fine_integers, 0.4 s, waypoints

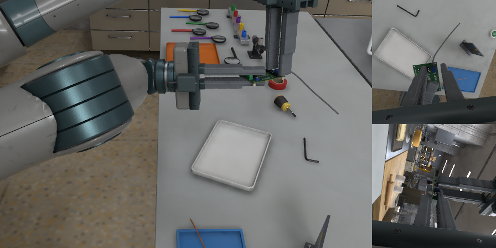R 682 267 295, 99 1 10, -10 16 98, 11. L 717 280 314, 11 -16 -98, 49 -85 19, 30. Camera 585 -378 652, -5 79 -61, 99 10 4
68169,26663,29463,10145,12071,11385,1052,71750,27984,31422,28575,7692,1018,2970

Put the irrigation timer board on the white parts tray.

68173,26666,29462,10158,12071,11388,0,71501,28168,31678,28623,7763,1741,6970
